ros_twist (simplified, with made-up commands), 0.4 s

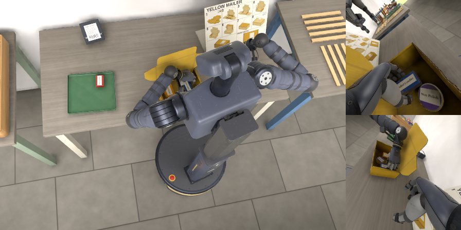R 302 -298 178, -2 0 -100, 56 83 -1, 49, tips 15 3 125, 15 90 126, 6 44 74, -10 40 66, -21 39 60. L 324 -51 30, 0 0 -100, 5 100 0, 58, tips 15 -11 124, 21 -82 125, 5 -84 125, -13 -83 122, -27 -85 109. Base. Camera -282 426 1534, 29 -20 -94, -42 -90 6

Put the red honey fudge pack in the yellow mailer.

right_twist: {linear: {x: 0.000, y: 0.000, z: 0.000}, angular: {x: 0.00, y: 0.00, z: 0.00}}
right_gripper: {position: 0.049}
right_thumb: {thumb_x: 0.000, thumb_y: 0.000, thumb_z: 0.000}
right_index: {index_x: 0.000, index_y: 0.000, index_z: 0.000}
right_middle: {middle_x: 0.000, middle_y: 0.000, middle_z: 0.000}
right_ring: {ring_x: 0.000, ring_y: 0.000, ring_z: 0.000}
right_little: {little_x: 0.000, little_y: 0.000, little_z: 0.000}
left_twist: {linear: {x: 0.000, y: 0.008, z: 0.140}, angular: {x: 0.00, y: 0.00, z: 0.00}}
left_gripper: {position: 0.063}
left_thumb: {thumb_x: 0.000, thumb_y: 0.009, thumb_z: 0.000}
left_index: {index_x: 0.000, index_y: -0.012, index_z: 0.000}
left_middle: {middle_x: -0.002, middle_y: -0.008, middle_z: 0.000}
left_ring: {ring_x: 0.000, ring_y: -0.012, ring_z: 0.000}
left_little: {little_x: 0.000, little_y: -0.012, little_z: 0.000}
cmd_vel: {linear: {x: 0.000, y: 0.000}, angular: {z: 0.000}}
